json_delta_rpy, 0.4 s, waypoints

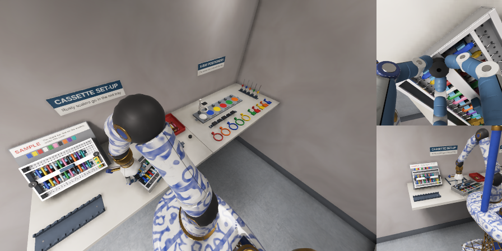R 398 132 63, 0 0 -100, 61 -79 0, 21, tips 0 -18 146, 16 8 146, -16 12 146. Base. Camera 3 100 732, 55 -45 -71, -64 -77 0

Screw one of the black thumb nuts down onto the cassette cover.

{"arm": {"position": {"x": 1.4, "y": -2.4, "z": 0.4}, "rotation": {"roll": 0.0, "pitch": 0.1, "yaw": -53.5}, "grip": 0.04, "thumb": {"thumb_x": 0.0, "thumb_y": 15.6, "thumb_z": -7.4}, "index": {"index_x": -21.1, "index_y": -8.0, "index_z": -11.0}, "middle": {"middle_x": 18.3, "middle_y": -14.7, "middle_z": -11.9}}}
